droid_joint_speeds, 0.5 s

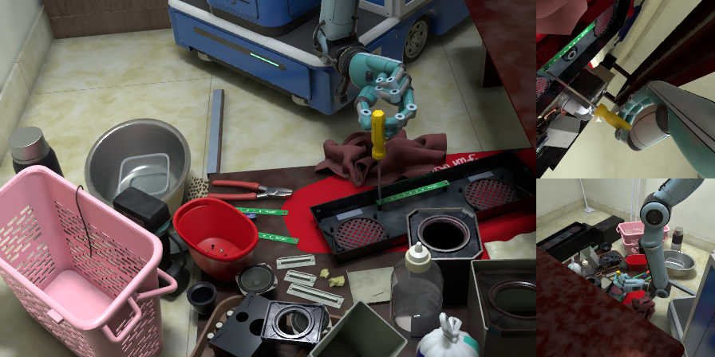R joints -70 82 50 62 4 -103 -91, 501 528 227, 87 49 0, -49 87 -4, 17, tips 19 38 148, 28 73 149, 8 73 149, -12 51 66, -26 49 61. Camera 1322 1165 1002, -50 -58 -65, -70 71 -10

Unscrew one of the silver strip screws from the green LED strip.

[-0.42, 0.04, -0.14, -0.13, 1.16, 0.28, 0.07, 0.99, 0.000, 0.000, 0.000, 0.000, 0.000, 0.000, 0.000, 0.000, 0.000, 0.000, 0.000, 0.000, 0.000, 0.000, 0.000]
